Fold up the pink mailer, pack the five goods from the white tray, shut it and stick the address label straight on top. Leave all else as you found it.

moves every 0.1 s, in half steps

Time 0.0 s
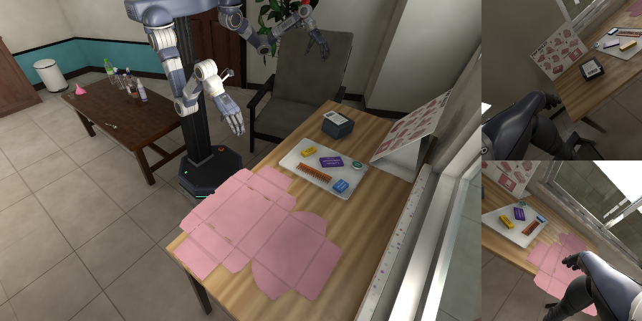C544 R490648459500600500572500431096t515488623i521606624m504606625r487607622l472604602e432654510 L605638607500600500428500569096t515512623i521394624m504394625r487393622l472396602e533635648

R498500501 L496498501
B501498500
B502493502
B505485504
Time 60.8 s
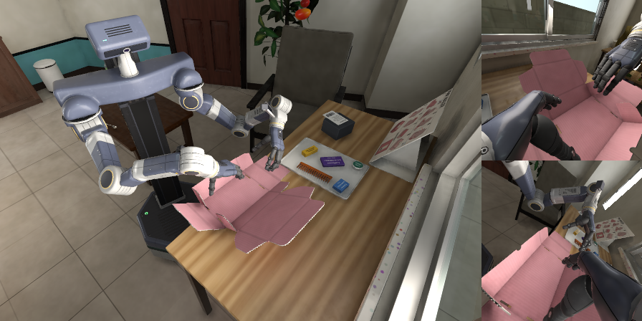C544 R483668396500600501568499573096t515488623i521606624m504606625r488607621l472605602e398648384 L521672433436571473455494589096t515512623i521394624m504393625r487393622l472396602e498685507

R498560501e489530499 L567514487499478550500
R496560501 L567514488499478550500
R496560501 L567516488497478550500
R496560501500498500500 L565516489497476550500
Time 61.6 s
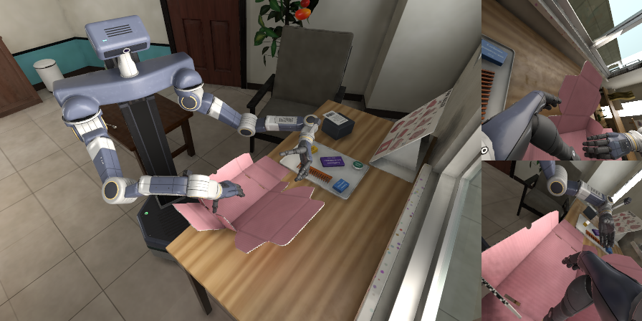C544 R483695396500600501568499573096t515488623i521606624m504606625r488607621l472605602e394662386 L550676426417507445448454572096t515512623i521394624m504393625r487393622l472396602e506675497

R496540501 L505510465500488525500
R496532501498500501500 L477506452502494514500
R498526501 L460506444502498508500
R496520501 L463504454e483520492
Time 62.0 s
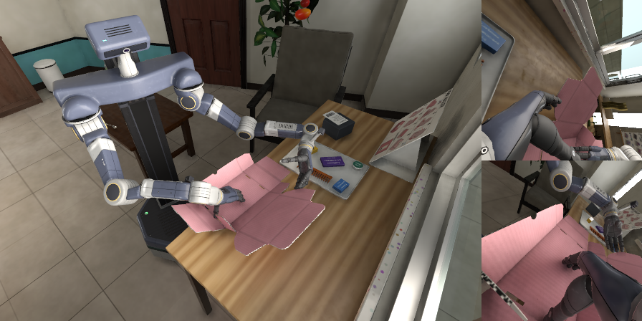C544 R483702396501600500568499573096t515488623i521606624m504606625r488607621l472605602e393665387 L548678416420496441452447569096t515512623i521394624m504394625r487393622l472396602e504678493

R494518502 L480502478
Rm500501501
Rt501501500 L500500500
hold
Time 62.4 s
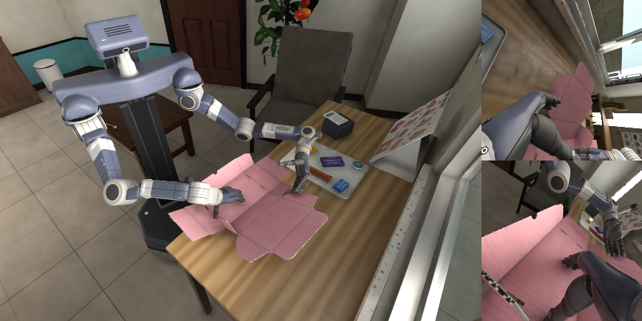C544 R483702397502600501568498573096t514487623i521606624m504605625r488607621l472605602e393665387 L546678413420496441452446569096t515512623i521394624m504394625r488394622l472396602e503679493

hold
Rt502502501m501502501 Lr500499499
hold
Rt502503501
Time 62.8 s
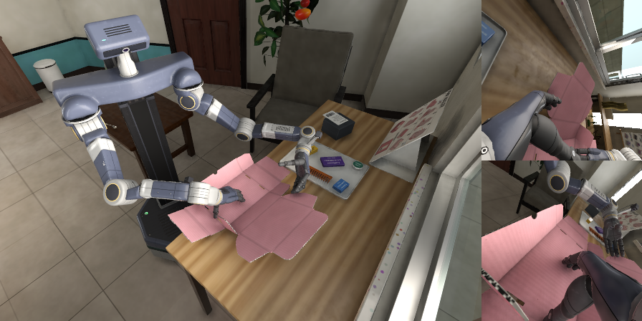C544 R483702396502600501568498573096t515487623i521606624m504606625r488607621l472605602e393665387 L546678413420496441452446569096t515512623i521394624m504394625r487394621l472396602e503679493

L496498501499500498500
Rm500502501 L481492507490504484500r500498500
R496518501 L465486515477510469500r500499500
Rt501503501 L455486518474514463500r500500501
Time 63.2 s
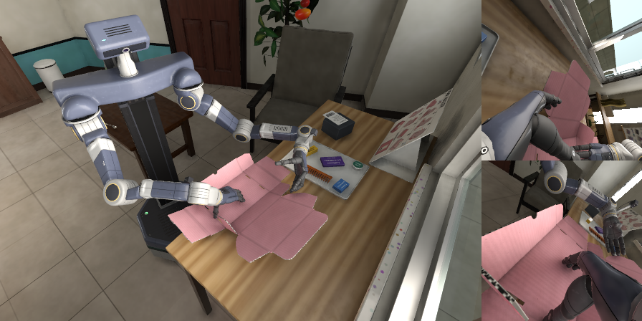C544 R483702396502600501568498573096t515487622i521606624m504606625r488607621l472605602e393665387 L543677414418500443449455573096t515512623i521394624m504394625r487392621l472396602e500683494

Rt501504501m500502501 L455490518473514462500
L459498519473516462500r500501500
Rm499503501 L463504518473518462500
Rt501504501 L467510515475518461500
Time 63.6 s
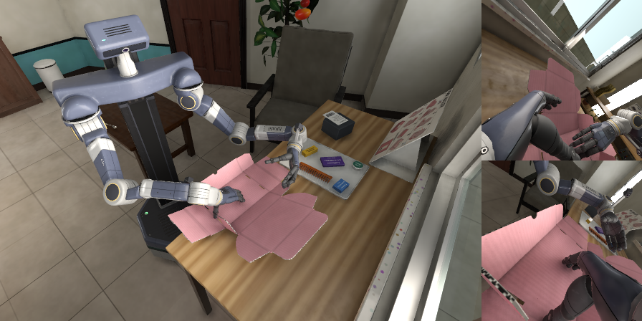C544 R483702396502600501568498573096t515488623i521606624m505606625r488607621l472605602e393665387 L533677419414516452450491586096t515512623i521394624m504394625r487393622l472396602e495688495

Rt501504501 L468516513477518461500
Rt501505501 L470520510479518460500
L471520508479518460500
Rt501503500 L475522507479518460500
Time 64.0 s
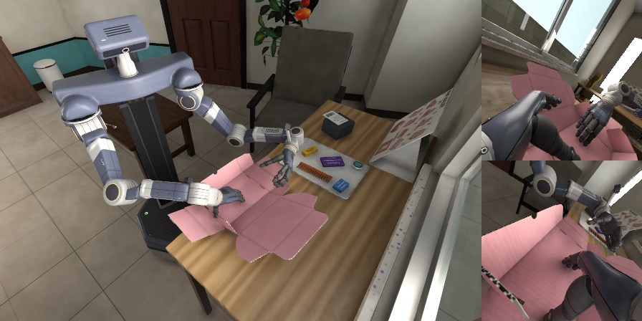C544 R483702396502600501568498573096t516490623i521606624m504606626r488607621l472605602e393665387 L526682422416535459464520591096t515512623i521394624m504394625r487393621l472396602e493691495

L480524503481518459500
L484526502481518458500e504496501
L485526500481520458500e505496503
L489526497483518459500
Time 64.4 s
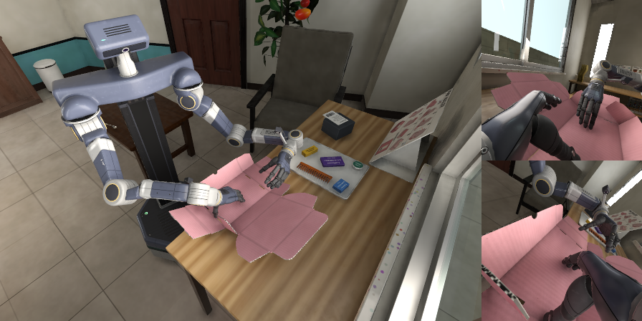C544 R483702396503600501568497573096t516491623i521606624m504606626r488607621l472605602e393666387 L523688423425555464488542590096t515512623i521394624m504394625r487393621l472396602e493691495

L490528492486516462500
Rm499502500 L494526491492510477500
L497522495498504492500
Rm498502500 L497522497
